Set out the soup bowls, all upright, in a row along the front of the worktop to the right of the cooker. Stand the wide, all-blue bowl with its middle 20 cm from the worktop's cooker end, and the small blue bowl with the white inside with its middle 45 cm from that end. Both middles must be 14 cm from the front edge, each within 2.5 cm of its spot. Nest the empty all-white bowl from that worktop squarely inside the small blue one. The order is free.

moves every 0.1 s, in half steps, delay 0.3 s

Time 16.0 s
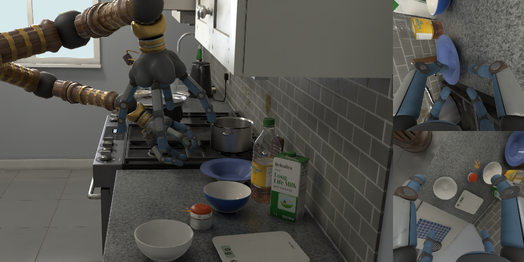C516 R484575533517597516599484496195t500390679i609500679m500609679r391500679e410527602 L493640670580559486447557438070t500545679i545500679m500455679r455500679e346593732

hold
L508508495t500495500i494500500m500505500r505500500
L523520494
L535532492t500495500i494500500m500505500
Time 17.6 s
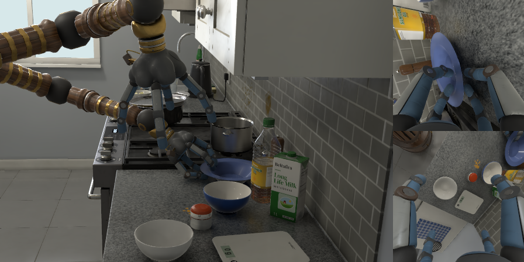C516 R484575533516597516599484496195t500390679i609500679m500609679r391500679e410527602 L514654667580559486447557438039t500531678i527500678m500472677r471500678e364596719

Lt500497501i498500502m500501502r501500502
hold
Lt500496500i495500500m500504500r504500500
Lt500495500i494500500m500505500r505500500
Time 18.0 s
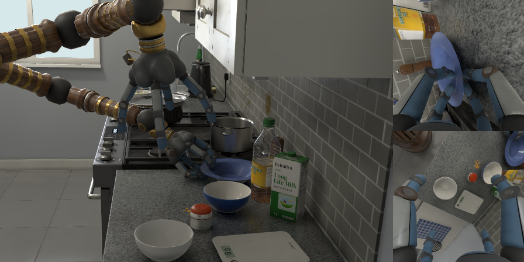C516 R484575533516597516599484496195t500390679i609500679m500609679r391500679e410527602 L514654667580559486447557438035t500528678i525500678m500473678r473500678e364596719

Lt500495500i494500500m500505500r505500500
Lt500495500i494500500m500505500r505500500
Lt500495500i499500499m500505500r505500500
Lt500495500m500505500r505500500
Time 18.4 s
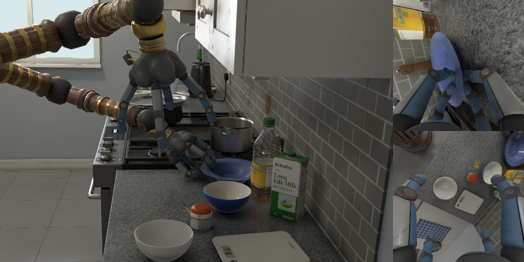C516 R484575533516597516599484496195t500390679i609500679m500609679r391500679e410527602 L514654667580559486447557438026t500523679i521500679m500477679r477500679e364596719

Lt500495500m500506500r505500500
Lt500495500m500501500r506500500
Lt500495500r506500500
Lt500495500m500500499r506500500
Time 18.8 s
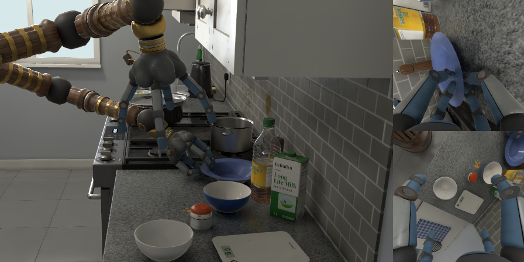C516 R484575533516597516599484496195t500390679i609500679m500609679r391500679e410527602 L514654667580559486447557438015t500517679i519500679m500482680r482500679e364596719

Lt500495500r506500499
Lt500498499i499501499m499504498r506500498
Lt500489493i484501492m499518490r517500489
Lt500482487i474501484m499528482r527501480
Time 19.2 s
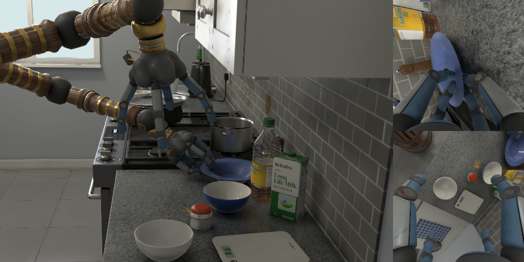C516 R484575533516597516599484496195t500390679i609500679m500609679r391500679e410527602 L514654667580559486447557438010t500511680i520499679m501481680r488500680e364596719

L498496496t500482488m499527483r528501480
L498486498m497525484r528501480
L498476498t500482488i478503486m496525484e506496498
L498464498t500480486i475503483m495528481r531500477
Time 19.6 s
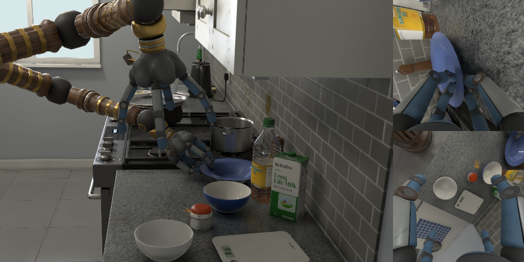C516 R484575533516597516599484496195t500390679i609500679m500609679r391500679e410527602 L514654667580559486447557438004t500509678i515498677m503486677r490499679e364596719

L496458496t500477484i472503480m495531478r534500474
L496456496t500476483i470504478m494533475r536500471
L496464498t500477483m493533475
L498478498
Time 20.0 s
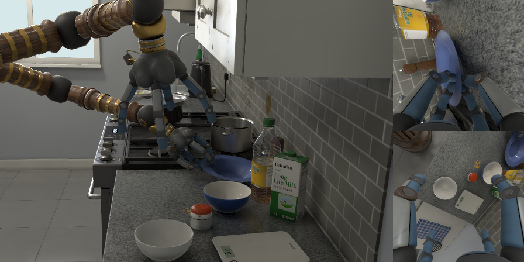C516 R484575533516597516599484496195t500390679i609500679m500609679r391500679e410527602 L514648667579560486446557438004t500509678i515498677m504486678r490500679e364593721

Lm492533475
L498496498i471505479m492533476
hold
L494494498498500496500
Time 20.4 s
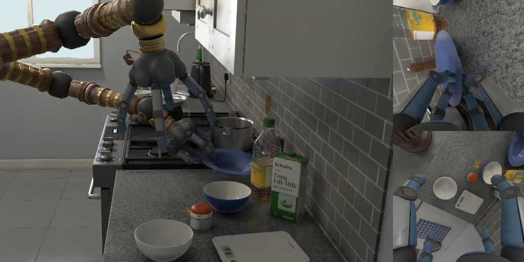C516 R484575533516597516599484496195t500390679i609500679m500609679r391500679e410527602 L514644667579560486446557438004t500509677i515498677m504486678r490500679e364590722

L482494493t500476483m491532476
L467494488500502496500
L445494478500504496500
L424492471500506496500i471505480m490532477
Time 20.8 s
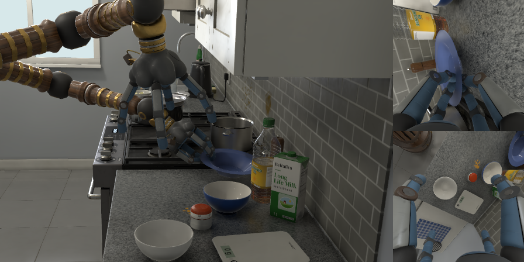C516 R485575533516597516599484496195t500390679i609500679m500609679r391500679e410527602 L513644666579559486446557437003t500509678i515498677m504486678r490500679e363591722

L408492465500510498500
L400492463500512498500t501476483i472506480m489532477r537499470
L398494461498512498500
L398494461498512498500
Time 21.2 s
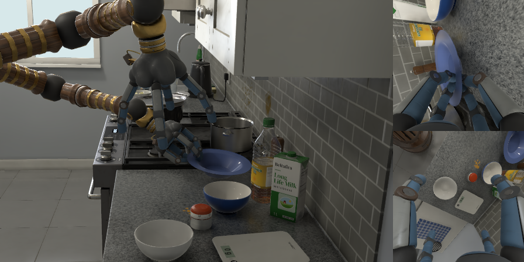C516 R484575533516597516599484496195t500390679i609500679m500609679r391500679e410527602 L497643661579559483444557440003t500509678i514498677m503486678r490500679e353595728

L398494461500514498500
L398494461500514498500
L398500461498512498500i473506481m488531477
L402508461498510498500t501475482r537499469
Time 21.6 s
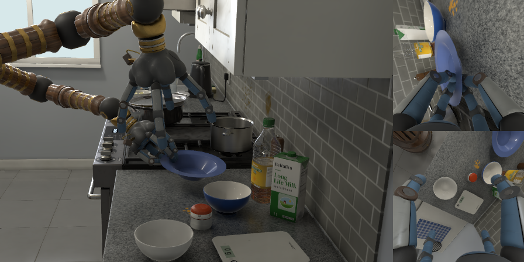C516 R484575533516597516599484496195t500390679i609500679m500609679r391500679e410527602 L475642653577559476439558446003t500509678i514498677m503486678r490500679e338598734

L420522466
L442534476
L469536486t501475482m487531477r536500471
L488532493t501475482i474507482
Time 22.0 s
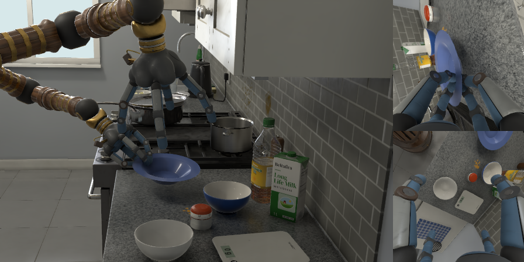C516 R484574533516597516599484496195t500390679i609500679m500609679r391500679e410527602 L455645645576559471436558450003t500509678i514498677m503486678r490500679e325603736

L496524496t501475482r536499471
L498522498500502500500t501481487i480504487m494525483r529499479
Lt500493496i493502496m496508495r510500494
L498500498t500501500i501500500m500499500r499500500
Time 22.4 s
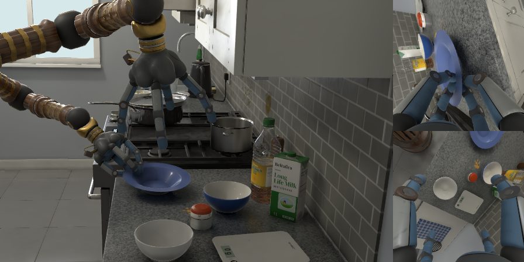C516 R485575533516597516599484496195t500390679i609500679m500609679r391500679e410527602 L451653643575559470435557450003t500509678i514498677m503486678r490500679e320608734

Lt500501500i502500500m500498500r498500500
L498498498t500501500i502500500m500498500r498500500
Lt500501499i502500499m500498499r498500499
Lt500507499i506501500m499494500r494500499
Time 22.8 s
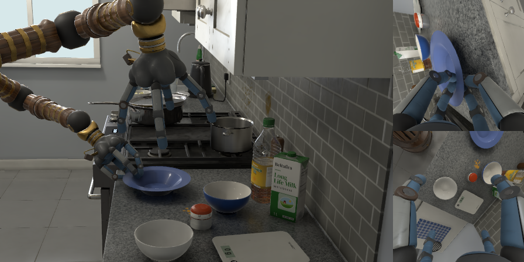C516 R484575533516597516599484496195t500390679i609500679m500609679r391500679e410527602 L451654644575559470435557450007t500512678i516498677m503485678r488500679e320608734

Lt500516501i513501501m498488501r487500500
Lt500520500i518501502m498484501r483500500
Lt500514501i513501502m498488501r486500501
Lt500506500i506501501m499494500
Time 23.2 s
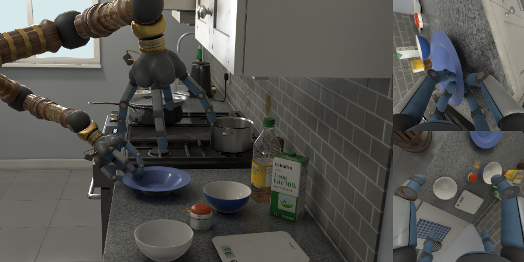C516 R484575533516597516599484496195t500390679i609500679m500609679r391500679e410527602 L451654644575559470435557450015t500516678i520498677m503481678r484500678e320608734

Li500501500
Li498501500m499500500r498500500
Li498500500
hold
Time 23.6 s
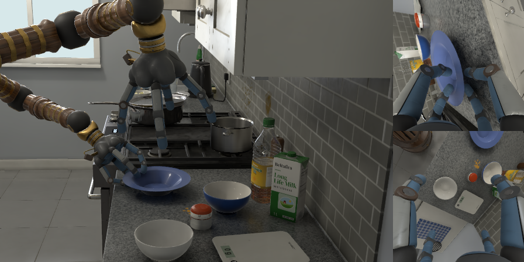C516 R484575533516597516599484496195t500390679i609500679m500609679r391500679e410527602 L451654644575559470435557450045t500533679i534500679m501468678r469500679e320608734

hold
R504508506500496498500t500505500i495500500m500495500r505500500e492484503 L488492501
R509520517500492496500t500511500i489500500m500489500r511500500e485476507 L473482508
R516532531501484492500t500511500i489500500m500489500r511500500e485496513 L455472515500498502500
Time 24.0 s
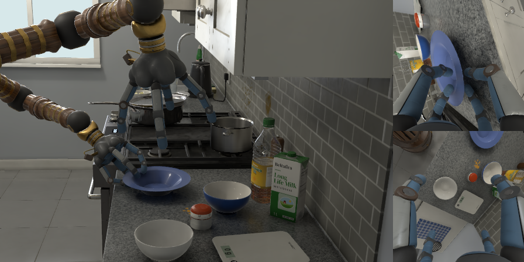C516 R484575533516597516599484496195t500390679i609500679m500609679r391500679e410527602 L451654644575559470435557450045t500533679i532500679m500468679r468500679e320608734

R521544540501478490500t500502501i496500501m500496501r504500501 L442460520
R525548544499474488500t500510502i483500503m500483503r517500503 L453436519502496506500
R527548542497472488500t500499499i498500499m500498499r502500499 L471412514501492512500
R525546538497470488500t500500498 L485400513501490516500e542420529
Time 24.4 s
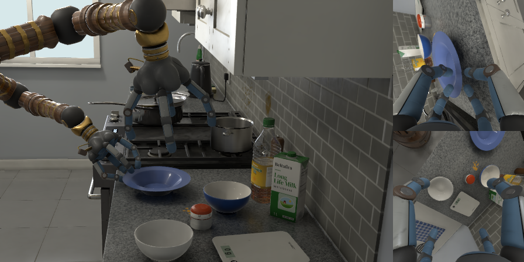C516 R488582540519596518597479508178t500401679i598500679m500598679r402500679e407525605 L442648647575559470435557449045t500533679i532500679m500468679r468500679e312604738

R524544536497470488500t500500499i499500499m500499499r501500499 L495398520503490518500e550408528
R520540535495470488500t500501500i504500499m500504499r496500499 L496398526505488520500e554398526
R518536533495470488500 L496400530505486520500
R518534533495470490500 L493408542505484520500
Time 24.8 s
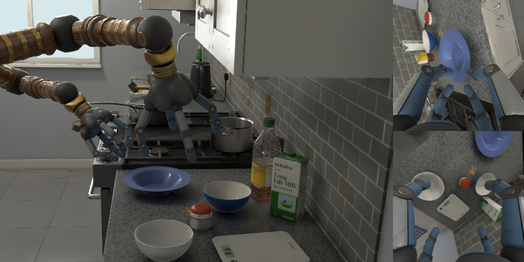C516 R494591549523595520592472527173t500402679i594500679m500594679r406500679e405530608 L437631651571566475433551446045t500533679i532500679m500468679r468500679e315593743

R520534533495472490500 L492420556504482522500
R520534533495472490500 L487448573504480522500
R520534533493470491500 L482476589507480521500
R520534533493470491500 L477490597507480521500e471456508
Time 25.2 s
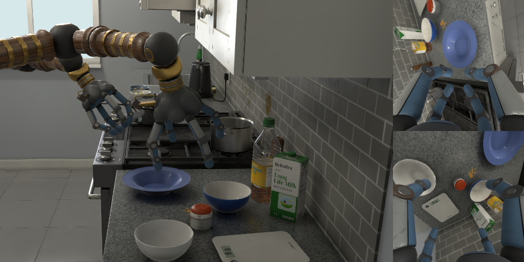C516 R500601558526594522579466552173t500403679i597500679m500597679r403500679e403538611 L436609662560579486433541439045t500533679i532500679m500468679r468500679e324565749

R520532533493470489500 L473496592507480521500e474464506
R520532531493472491500 L470496590509480519500e472462506
R520532533493472491500e500538502 L466496590511480519500e474464504
R522534536493470491500 L460496589509480517500
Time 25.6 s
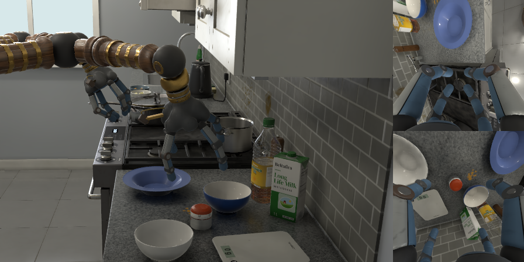C516 R504608567527594523562465571174t500403679i597500679m500597679r403500679e402544612 L430607684548588498437533430045t500533679i532500679m500468679r468500679e317554751

R521534538493470491500 L458496589509480517500
R523532540493470491500 L452496585509482515500
R525534542493470491500 L450498581509484513500
R527538544493472491500 L451498573509486511500
